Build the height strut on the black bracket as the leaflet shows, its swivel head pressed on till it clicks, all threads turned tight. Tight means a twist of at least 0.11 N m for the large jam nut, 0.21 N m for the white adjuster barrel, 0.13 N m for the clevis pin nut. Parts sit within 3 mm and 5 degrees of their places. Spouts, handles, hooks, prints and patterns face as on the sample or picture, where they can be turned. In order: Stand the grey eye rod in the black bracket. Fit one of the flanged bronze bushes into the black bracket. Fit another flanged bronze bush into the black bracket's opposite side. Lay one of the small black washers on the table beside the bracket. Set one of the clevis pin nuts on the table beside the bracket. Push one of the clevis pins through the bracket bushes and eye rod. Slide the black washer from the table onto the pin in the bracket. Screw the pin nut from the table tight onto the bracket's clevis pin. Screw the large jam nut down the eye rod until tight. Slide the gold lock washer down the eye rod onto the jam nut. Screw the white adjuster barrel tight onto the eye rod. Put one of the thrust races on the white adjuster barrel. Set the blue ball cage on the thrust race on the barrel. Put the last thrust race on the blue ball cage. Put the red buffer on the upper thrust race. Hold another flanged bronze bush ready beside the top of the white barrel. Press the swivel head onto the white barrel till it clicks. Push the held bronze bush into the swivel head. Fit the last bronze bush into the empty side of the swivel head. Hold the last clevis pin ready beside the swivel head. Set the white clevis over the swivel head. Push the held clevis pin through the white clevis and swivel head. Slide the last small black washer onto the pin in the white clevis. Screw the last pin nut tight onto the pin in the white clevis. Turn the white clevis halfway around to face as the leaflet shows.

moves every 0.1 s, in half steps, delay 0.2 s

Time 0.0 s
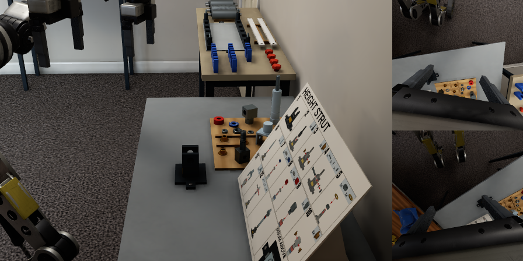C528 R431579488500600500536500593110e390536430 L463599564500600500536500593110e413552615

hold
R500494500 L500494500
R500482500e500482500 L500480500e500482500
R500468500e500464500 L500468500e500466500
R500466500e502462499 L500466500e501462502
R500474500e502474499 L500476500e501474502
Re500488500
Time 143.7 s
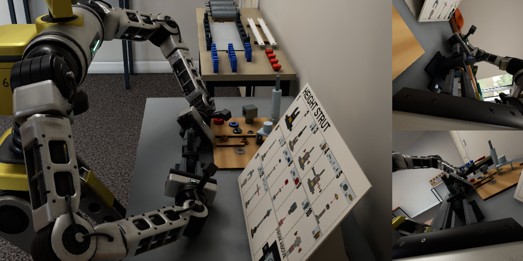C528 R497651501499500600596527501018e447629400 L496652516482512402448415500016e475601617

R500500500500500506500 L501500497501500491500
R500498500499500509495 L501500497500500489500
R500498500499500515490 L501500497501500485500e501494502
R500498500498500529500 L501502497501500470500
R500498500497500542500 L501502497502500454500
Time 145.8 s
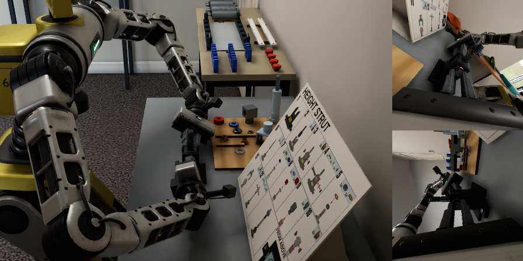C528 R497651501499507600525597493016e454621396 L496652516489520403415447499016e471601620

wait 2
R497500499499502520500e509490496 L501500497500498494500
R497500499500502539500 L501500497498498490500
R497500499501502540500 L502500499500500489500
R497500499500502534500 L502500499501500491500
R499500498500502522500
hold
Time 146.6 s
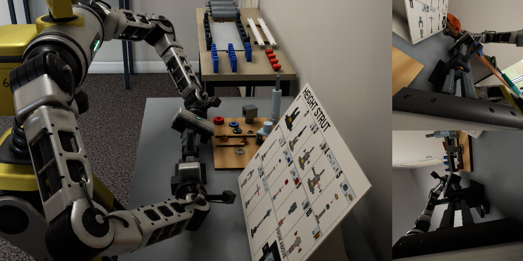C528 R497651501499507600505600493016e455619395 L496652516490520403413451498016e470601621

R499498498500500504500
hold
hold
R500500500500500500500
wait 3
R500500500500500496514 L502500499500500504514
R500500500499498492500 L500500500500500511500
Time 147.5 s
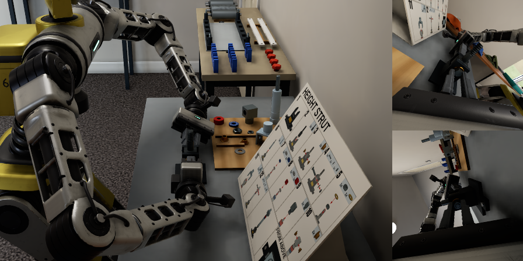C528 R497651501499507600496600493016e456619395 L496652516491521403413452498016e470601621

R499500498 L500500500499500509500
hold
R500500500
hold
hold
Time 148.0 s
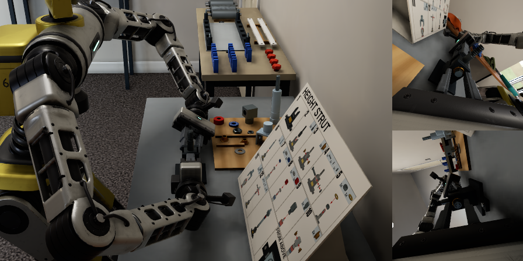C528 R497651501498508600500600492030e456618395 L496652516490520403415447498030e470601621

hold
R500500489 L498500511
R499500481502500499500 L500500522
R500498478500500496500 L503500525504500499500
R500492478501500491507 L509502529510500498503
R500480477501498476500 L521500537525502499500
R501466474501496459500 L536500548542502497500
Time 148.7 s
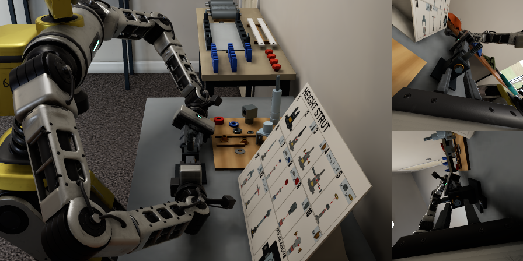C528 R497651497499507600501600493030e454617394 L497652520490521403415447498030e469600622

R500450468504496438500 L552500563558500495500e517410504
R500436461507496422500 L564500576571500494500e521408494
R499428458505496412500 L570500582579500493500e527410481
R499422458505496406500 L572498588583498492500e530420471
R499422460506496404500 L573496590584498489500e535444463
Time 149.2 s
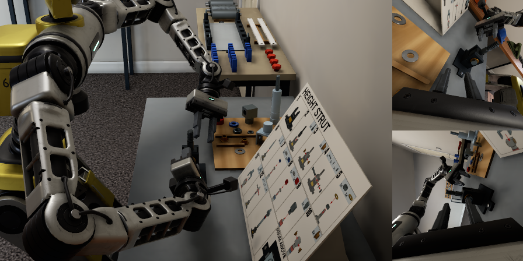C528 R497640489499505600546588496037e449611388 L508653535490561421413456477033e472581624

R500426461505498408500 L572494588580498491500e536464460
R500438466506498421500 L563494574568498493500e537478458
R501450474506498438500 L548496559554500494500e534482459
R502466482503500458500 L531498537535500495500e525488469
R500480489501500474500 L517504521520500497500e513500484
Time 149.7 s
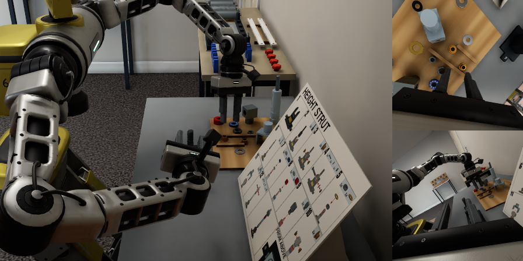C528 R497620478499502600597523501037e441600382 L526651559498598481412489454033e481567615

R499490496501500487500 L506512510510500498500e510514492
L501516502e506518498
L499512498
hold
hold
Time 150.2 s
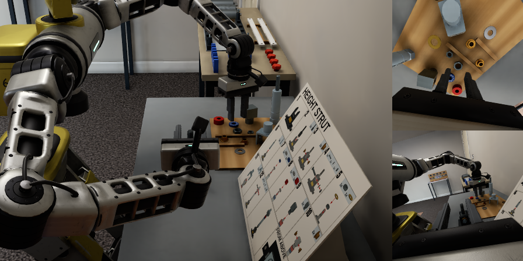C528 R497614475499500600600499501037e440597381 L531653565500600500412500453033e484567611

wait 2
L500506500501498502500
L500514500501496502500
L500528500500496500500
L502536499499496498500
L502534499500496500500
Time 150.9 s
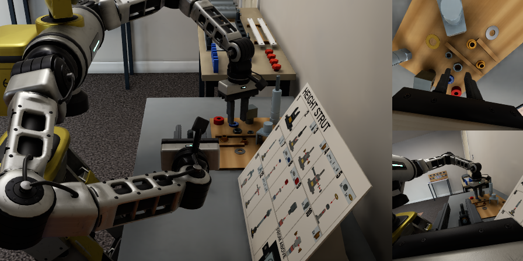C528 R497615475499500600600500501037e440597381 L531656565500600500413500451033e485569610

L499526498
L500518500
L500512500
hold
L500500500
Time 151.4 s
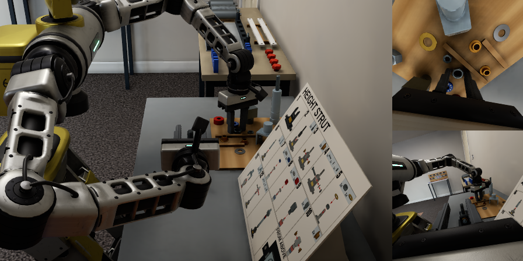C528 R497615475499500600600500501037e440597381 L531663564500600500414500449033e487573609

L500500500500500500467
hold
hold
hold
hold
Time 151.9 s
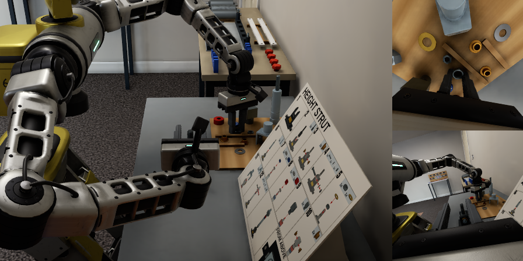C528 R497615475499500600600500501037e440597381 L531663564500600500414500449023e487573609

hold
L500490500
L500480500
L499476496500496500500
L491476488500488500500
L480472471500470500500
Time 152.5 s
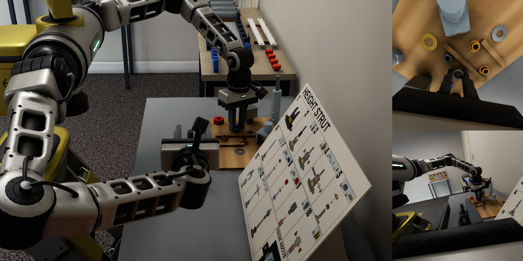C528 R497615475499500600600500501037e440597381 L531661564500600500414500449023e486572609

L471466453500452500500
L460460434500434500500e510466477
L450452421500420500500e513458467
L445450412500410500500e516460459
L443450408501406502500e518460452
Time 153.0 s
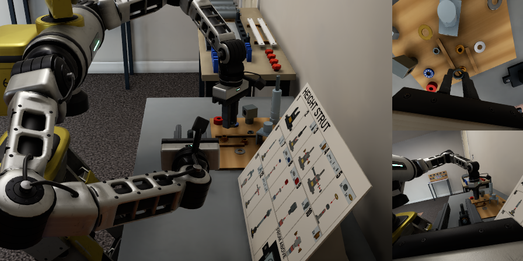C528 R497614475499500600600500501037e440597381 L523651552500600500444500417023e487566607

L443450408501404502500e517454440
L443450408500404500500e513452435
L443450408500406500500e510452432
L445454412498408501500e505452425
L452462424498420501500
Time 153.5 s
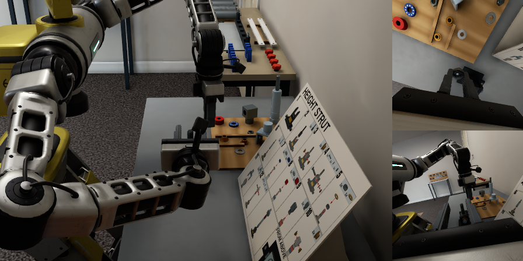C528 R497615475499500600600500501037e440597381 L508637526500600500529500404023e491553592

L461468438500434500500
L473480457500454500500
L484492474498472501500
L493504488498486501500
L499512496
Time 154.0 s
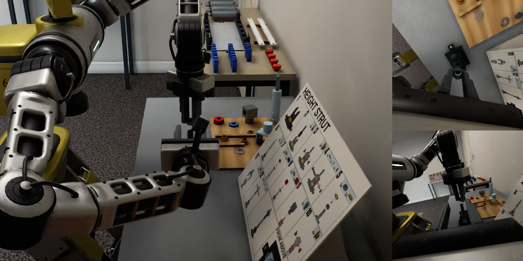C528 R497615475499500600600500501037e440597381 L497629509500600500578500438023e492543575

hold
hold
hold
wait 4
L500506500
L501510497
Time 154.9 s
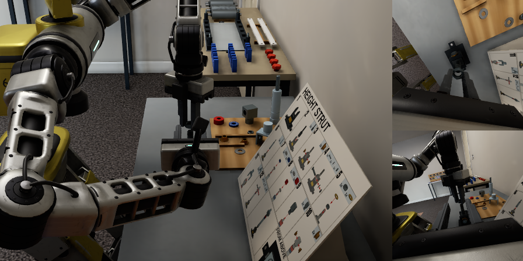C528 R497615475499500600600500501037e440597381 L496630508500600500581500441023e492543573

L501512497
L500510500
L500510500
L500508500
L500506500
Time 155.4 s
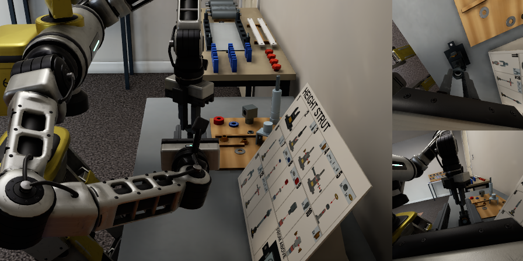C528 R497615475499500600600500501037e440597381 L497633508500600500581500441023e493544572

L500506500
hold
hold
L500506500500510500500
R502500499 L500506500500526500500
L498506501500562500500
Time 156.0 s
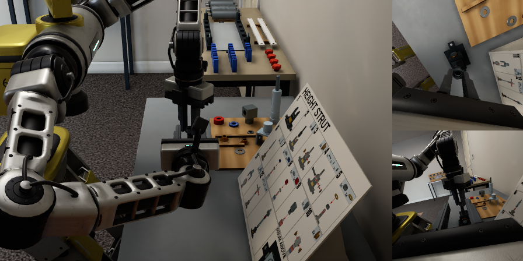C528 R497615475499500600600500501037e440597381 L496634508500600500580500440023e493545572

L499506503500598500500
L499506503500614500500
L500506504500618500500
L500506504500618500500
L501506504500618500500e506520510
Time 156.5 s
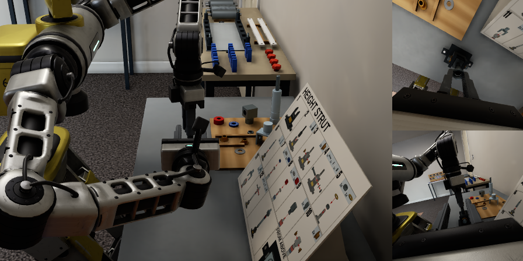C528 R497615475499500600600500501037e440597381 L496634508500600500527500404023e495549574

L501506504500618500500
L503506503500618500500
L503506503500620500500
L503506503500620500500e505518507
L504506500500618500500
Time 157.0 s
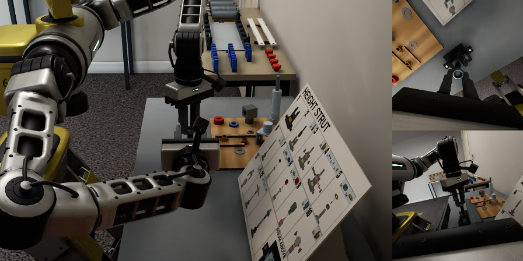C528 R498614475499500600600500501037e440597381 L496634509500600500426500433023e497555578

L504506500500618500500
L504506499498618501500
L504506499500618500500
L504506499500618500500e503512501
L503506497498618501500
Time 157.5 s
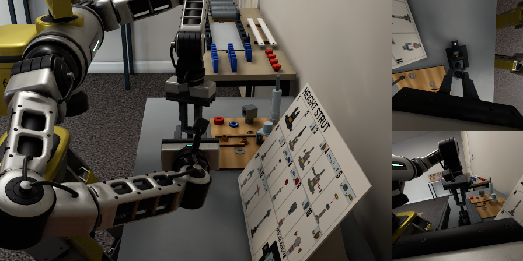C528 R498614475499500600600500501037e440597381 L497634510500600500412500548023e498560579

L503506497500618500500
R500500500 L502504495500618500500
L500504496500618500500e504512499
L500504496498618501500
L499504496500618500500
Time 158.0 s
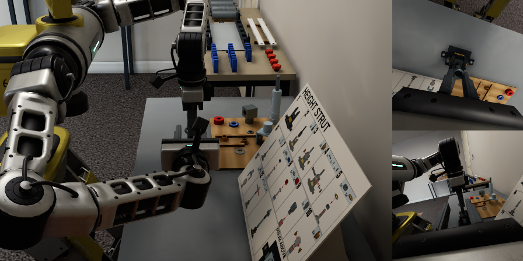C528 R497614475499500600600500501037e440597381 L498634509500600500493500600023e499564579

L499504496500616500500
L499504496500596500500e501506497
L499504498500572500500
L499504498500540500500
L500504500498514501500
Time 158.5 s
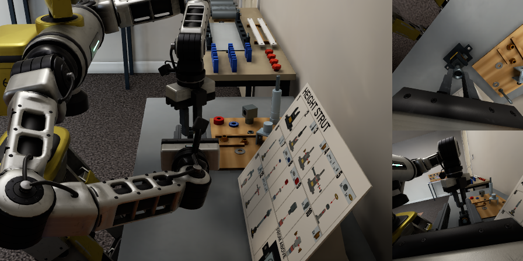C528 R497615475499500600600500501037e440597381 L497634508500600500586500551023e499567579

hold
hold
L499502503500490500512
L498500505500474500500
L498498505500438500500
